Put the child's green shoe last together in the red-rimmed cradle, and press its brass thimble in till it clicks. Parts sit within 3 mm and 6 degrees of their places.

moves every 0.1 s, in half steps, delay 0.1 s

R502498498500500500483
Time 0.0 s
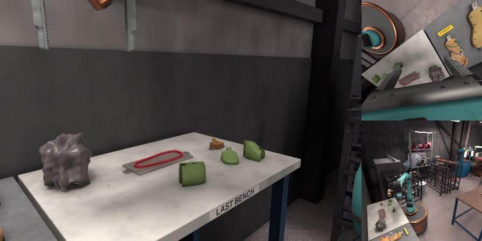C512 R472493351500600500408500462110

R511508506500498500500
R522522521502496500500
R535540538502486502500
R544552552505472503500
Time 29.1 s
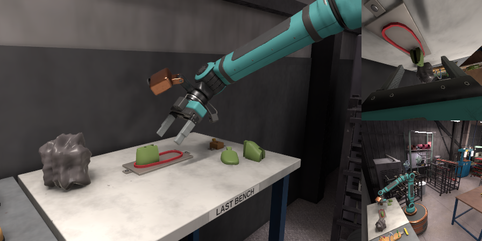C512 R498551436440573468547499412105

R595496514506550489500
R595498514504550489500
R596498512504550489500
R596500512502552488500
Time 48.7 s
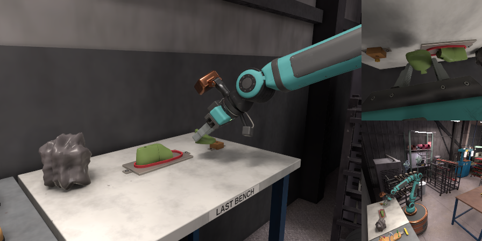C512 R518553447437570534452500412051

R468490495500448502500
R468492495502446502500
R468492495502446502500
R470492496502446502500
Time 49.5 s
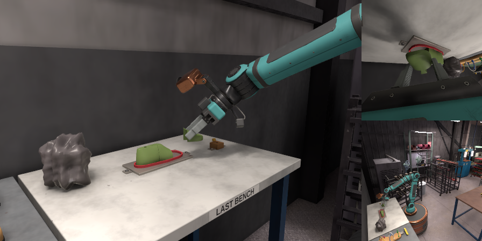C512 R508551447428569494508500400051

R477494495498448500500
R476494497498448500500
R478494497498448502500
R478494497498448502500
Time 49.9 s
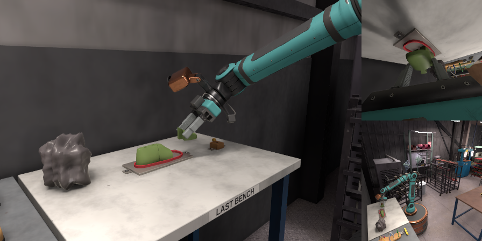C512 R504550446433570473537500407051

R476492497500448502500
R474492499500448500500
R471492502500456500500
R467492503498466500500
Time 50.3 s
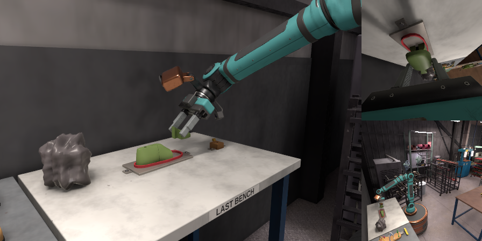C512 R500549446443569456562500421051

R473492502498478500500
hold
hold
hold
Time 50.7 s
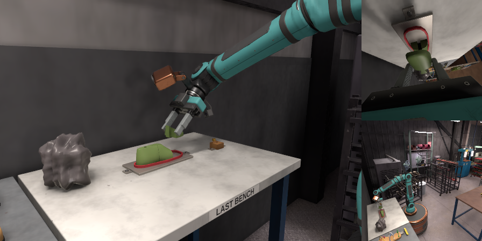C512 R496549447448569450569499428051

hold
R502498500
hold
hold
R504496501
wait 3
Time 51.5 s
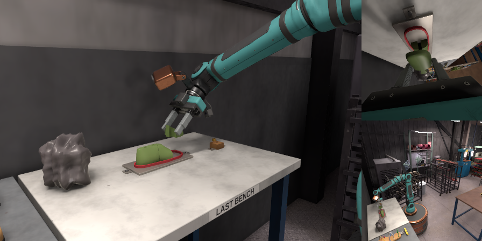C512 R496549447448569450569499428051

R494514489
R488530481
R486540481
R490536488
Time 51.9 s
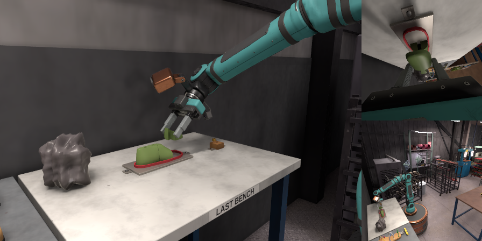C512 R495552445448569450569499428051

R497528493
R501518496
hold
R502502498
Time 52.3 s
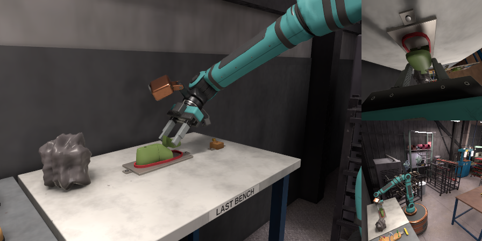C512 R494557444448569450569499428051

hold
hold
R502522498500502500500
R502544498500504500500
R500552500
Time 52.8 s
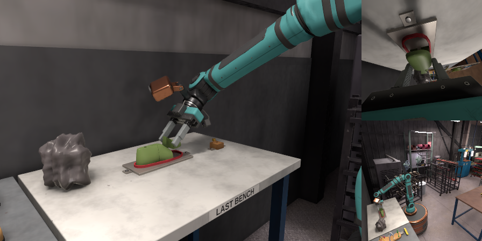C512 R494558444448569450569499427051

R500540500
R502522500
hold
hold
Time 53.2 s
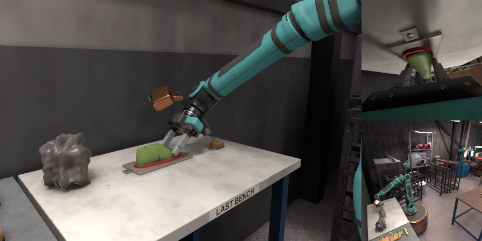C512 R494565444447569450568499426051

R502500498502500500500
hold
hold
R500500498502500500520
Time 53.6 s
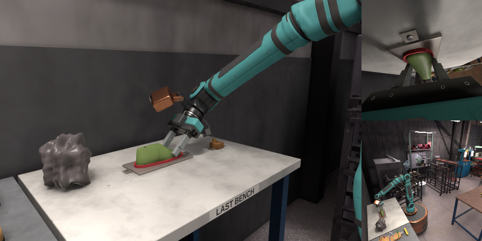C512 R494565444447569451568499426051

hold
hold
hold
R497492514
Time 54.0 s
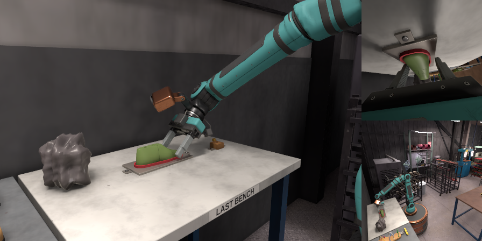C512 R495565443448569450568499427067

R508474522
R525456538507504497500
R549446547513506488500
R566446555521508480500
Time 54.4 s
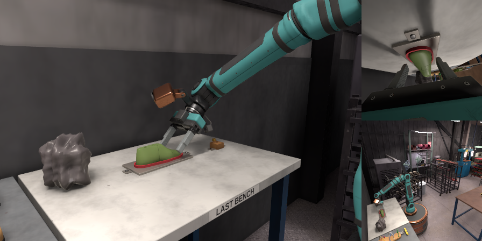C512 R498560449449571452567499426071

R569458560527510471500
R571472560530510465460
R571482562532510464460
R571488562532510464474
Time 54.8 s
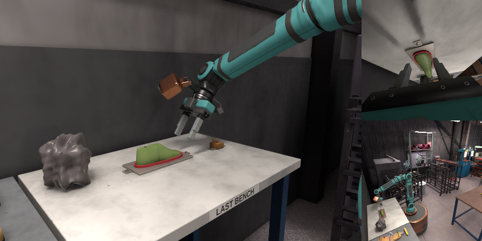C512 R509555458460585467563499422035

R571490562533510462500
R573492562531510462500
R575492563531510460500
R575494563529510461500
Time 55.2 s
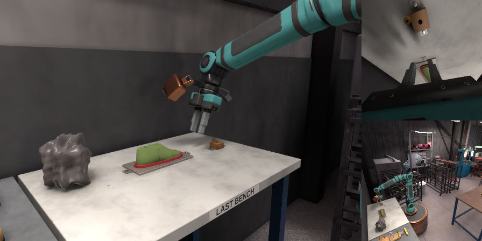C512 R521554468478596484558500419030

R575496561529510461500
R568502555524508466500
R558508547518506473500
R542512533512504484500
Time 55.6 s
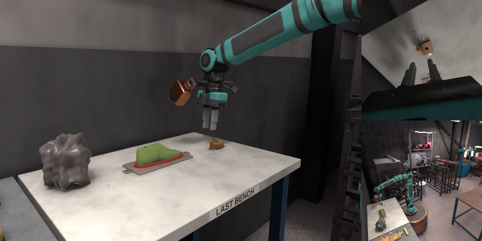C512 R532554478496600497554500416030

R524510519
hold
R506500501
hold
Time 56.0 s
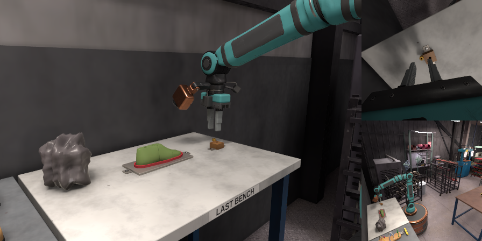C512 R535555480500600500553500416030

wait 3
R500498498
hold
hold
R498514498495500495500
R496530499488500489500
R496544499486500487500
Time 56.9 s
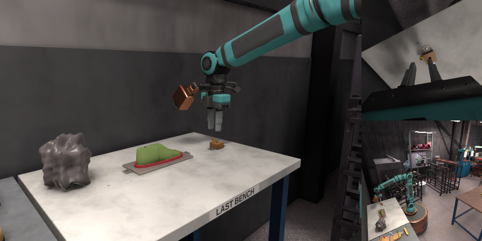C512 R535556480501600499554499416030

R498548500488500489500
R503538497
R503526497497500497500
R502514498
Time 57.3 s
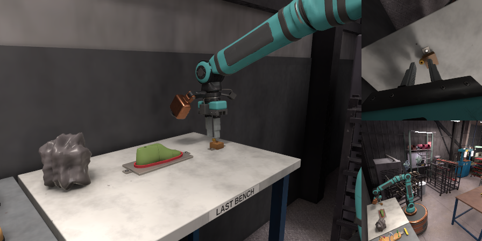C512 R534564480506600493553490416030

hold
hold
R502498498500500500470
hold
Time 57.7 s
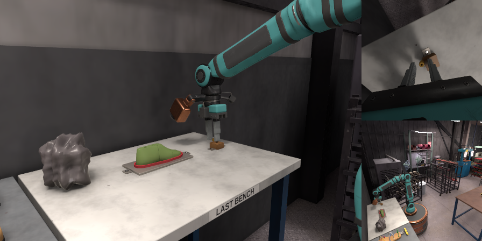C512 R534565480507599492553490416030

hold
hold
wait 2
R502484498
R500468498
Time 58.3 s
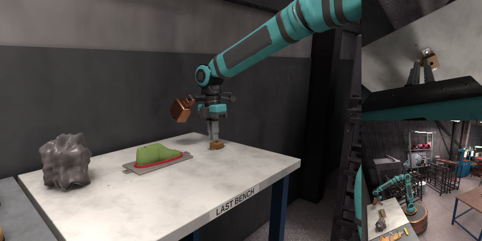C512 R534565480507599492553490416011

R497444495
R490430490500502500500
R473422474502508500500
R454426456502518500500
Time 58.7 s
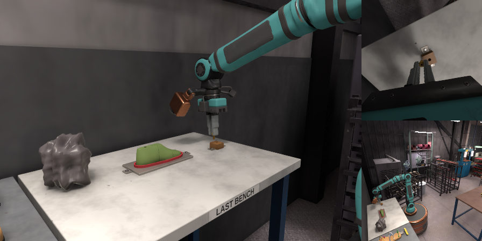C512 R533557479507599492553490416011

R434442437503530503500
R420460426503538503500
R413478418503544505500
R410488415503546505500
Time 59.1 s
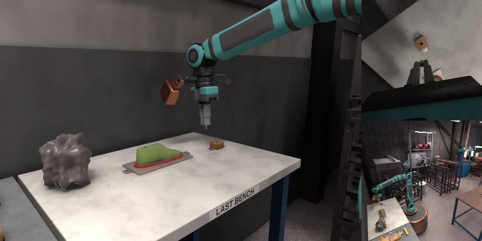C512 R523548470505600493538492408011

R410494415505548505500
R408496415505548503500
R408498415505548503500
R408500415505546503500
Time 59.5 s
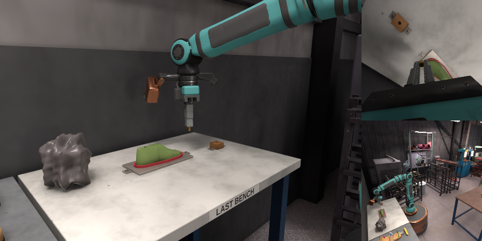C512 R507547456502600495512495401011

R410500415505546503500
R411498416506546501500
R411498416504544501500
R413498418504540501500
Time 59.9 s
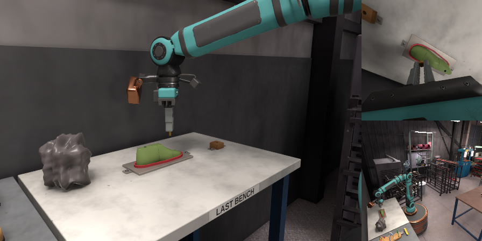C512 R492547443501600499486499401011

R425498429502530500500
R443498443502518502500
R465496464
hold
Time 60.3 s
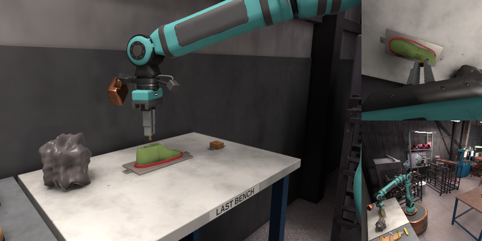C512 R480547432500600500470500405011

hold
hold
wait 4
R504498501
hold
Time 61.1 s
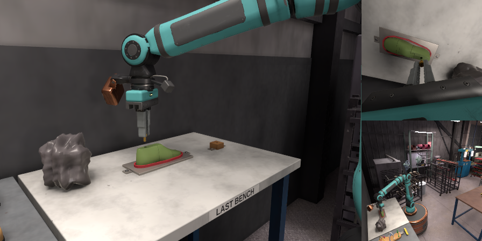C512 R479547430500600500470500405011

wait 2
R502496498
hold
R502502498498500498500
R502514498495500495500
R502522498493502492500
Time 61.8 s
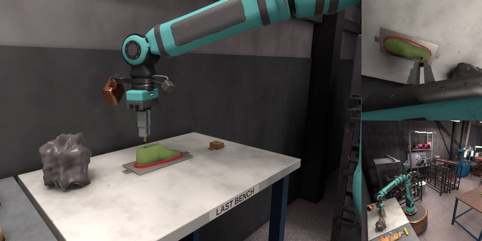C512 R479548430500600500470500405011

R502522498
R502516498498500498500
R502512498
R502508500
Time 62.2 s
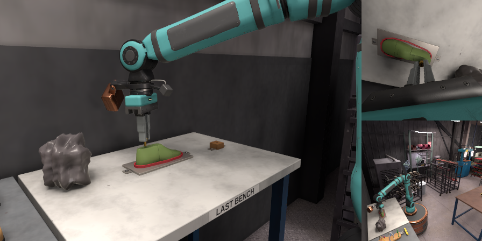C512 R479551430503600497469498405011

hold
hold
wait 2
R502502498
R502508498
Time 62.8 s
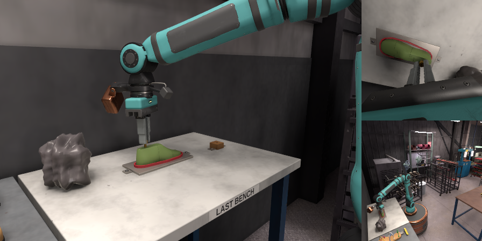C512 R479552431503600497469498405011

R502514498
R502516498
R502518498
R502520498
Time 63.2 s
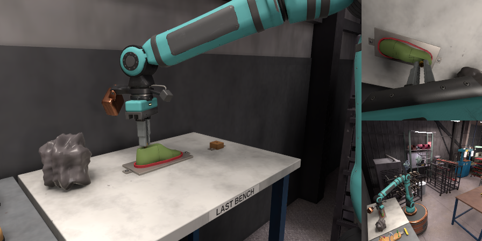C512 R479555430503600497469498405011

R502522498
R502528498
R502528498
R502528498
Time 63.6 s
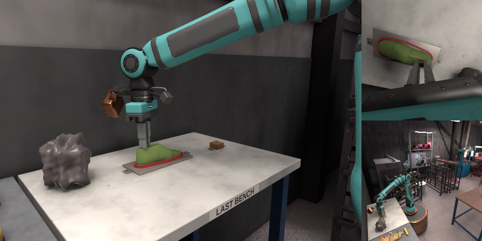C512 R479556430503600498470499405012

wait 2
R502520498
R502510498
R502500498
R502494498
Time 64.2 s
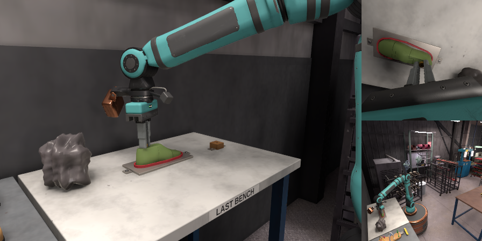C512 R479556430503600497469498405012

R502490498
R502488498
R504488499
hold
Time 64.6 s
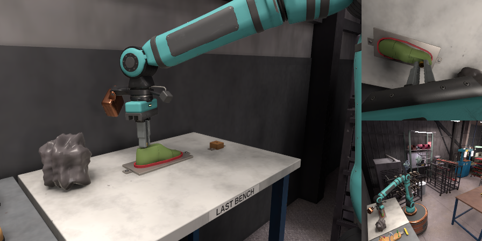C512 R479555430503600497469498405012

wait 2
R502500498
R502502498500500500511
R502504498
hold
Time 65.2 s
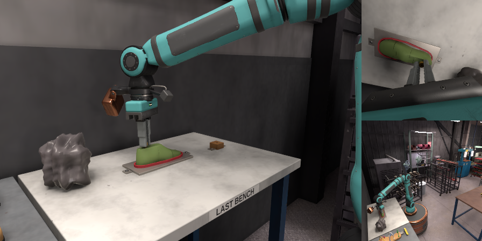C512 R479555430503600497469498405023

hold
R502496500
R504484499503500505500
R504472499505500507477
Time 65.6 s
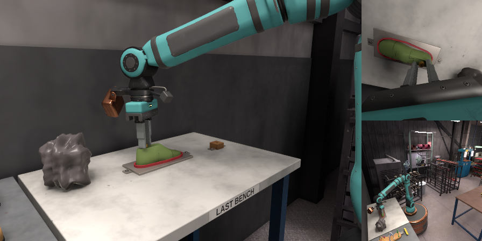C512 R479555431503600498469499405023

R507472497
R504482499503500503500
hold
hold
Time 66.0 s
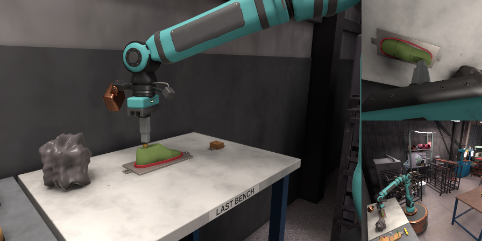C512 R479552430501600500470500405000

R502502498
R502508498
R502516498
R502522498
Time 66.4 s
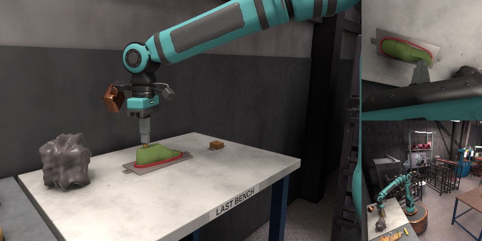C512 R479553430501600500470500405000

R502526498
R502534498
R502536500500500500500
R502538500
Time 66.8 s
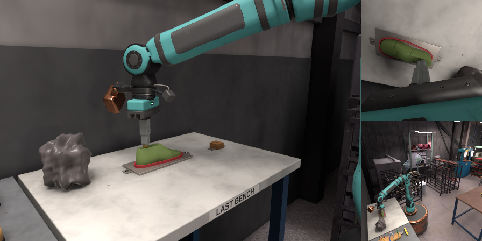C512 R479553430500600500470500405000

hold
hold
R502524498
R502512498
R502500498
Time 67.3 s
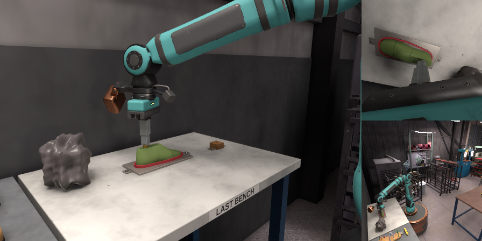C512 R479554430500600500470500405000

R502492498500500498523
R502490498500500500500
hold
hold
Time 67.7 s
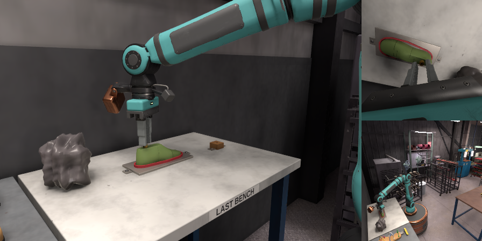C512 R479553430500600500470500405023

hold
R502502500
R502510500
R502514498
